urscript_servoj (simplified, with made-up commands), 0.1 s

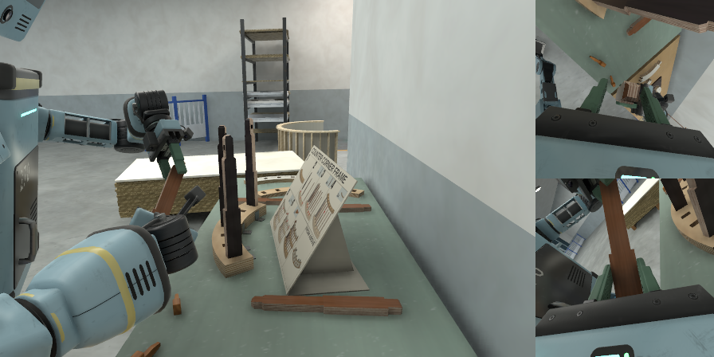R joints 23 68 -31 124 -44 46 -47, 319 -164 196, 4 97 -23, 84 -15 -52, 39. L joints 81 24 -65 116 -102 72 106, 382 -58 264, 9 -66 -75, 29 -70 65, 56. Torso joints 505. Base. Camera 251 -849 471, 40 87 -27, 90 -42 -2
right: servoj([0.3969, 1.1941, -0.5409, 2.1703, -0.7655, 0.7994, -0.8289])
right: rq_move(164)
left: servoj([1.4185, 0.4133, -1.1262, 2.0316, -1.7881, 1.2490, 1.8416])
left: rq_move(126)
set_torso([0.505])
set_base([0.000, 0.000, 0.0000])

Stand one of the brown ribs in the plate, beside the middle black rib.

right: servoj([0.3959, 1.1937, -0.5402, 2.1701, -0.7643, 0.7994, -0.8302])
right: rq_move(187)
left: rq_move(218)
set_base([0.000, 0.000, 0.0001])
